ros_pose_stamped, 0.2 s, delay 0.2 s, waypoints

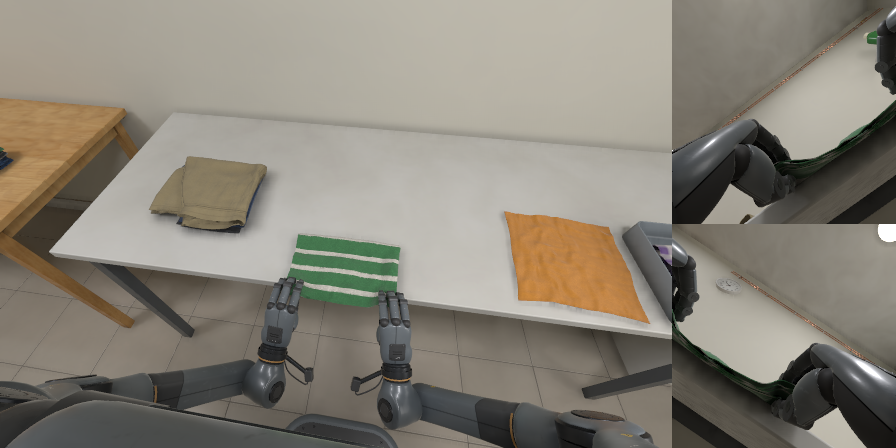R 428 -59 813, 98 14 -16, 15 3 99, 8, tips 17 33 124, 24 58 125, 6 58 125, -14 58 121. L 425 151 817, 99 -6 -15, -14 3 -99, 8, tips 17 -35 123, 25 -59 124, 6 -60 124, -13 -57 121. Base. Head 9 52. Camera 125 11 1464, 61 9 -78, 15 -99 0
right_pose: {position: {x: 0.4276, y: -0.0587, z: 0.8131}, orientation: {x: 0.496, y: 0.576, z: 0.490, w: 0.427}}
right_gripper: {position: 0.0080}
right_thumb: {thumb_x: 0.0169, thumb_y: 0.0332, thumb_z: 0.1238}
right_index: {index_x: 0.0245, index_y: 0.0578, index_z: 0.1249}
right_middle: {middle_x: 0.0056, middle_y: 0.0576, middle_z: 0.1246}
right_ring: {ring_x: -0.0135, ring_y: 0.0578, ring_z: 0.1214}
left_pose: {position: {x: 0.4255, y: 0.1515, z: 0.8173}, orientation: {x: -0.515, y: 0.555, z: -0.471, w: 0.453}}
left_gripper: {position: 0.0080}
left_thumb: {thumb_x: 0.0173, thumb_y: -0.0347, thumb_z: 0.1226}
left_index: {index_x: 0.0246, index_y: -0.0586, index_z: 0.1240}
left_middle: {middle_x: 0.0056, middle_y: -0.0599, middle_z: 0.1240}
left_ring: {ring_x: -0.0135, ring_y: -0.0569, ring_z: 0.1213}
base: {forward: 0.0000, left: 0.0000, turn_left: 0.000}
head: {pan: 0.150, tilt: 0.900}

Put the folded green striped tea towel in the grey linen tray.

right_pose: {position: {x: 0.4287, y: -0.0585, z: 0.8114}, orientation: {x: 0.494, y: 0.573, z: 0.492, w: 0.430}}
right_gripper: {position: 0.0000}
right_thumb: {thumb_x: 0.0169, thumb_y: 0.0386, thumb_z: 0.1238}
right_index: {index_x: 0.0235, index_y: 0.0518, index_z: 0.1249}
right_middle: {middle_x: 0.0056, middle_y: 0.0525, middle_z: 0.1247}
right_ring: {ring_x: -0.0125, ring_y: 0.0517, ring_z: 0.1209}
left_pose: {position: {x: 0.4254, y: 0.1517, z: 0.8154}, orientation: {x: -0.517, y: 0.556, z: -0.469, w: 0.451}}
left_gripper: {position: 0.0031}
left_thumb: {thumb_x: 0.0163, thumb_y: -0.0360, thumb_z: 0.1236}
left_index: {index_x: 0.0247, index_y: -0.0557, index_z: 0.1242}
left_middle: {middle_x: 0.0056, middle_y: -0.0557, middle_z: 0.1247}
left_ring: {ring_x: -0.0125, ring_y: -0.0510, ring_z: 0.1213}
base: {forward: 0.0001, left: 0.0000, turn_left: 0.000}
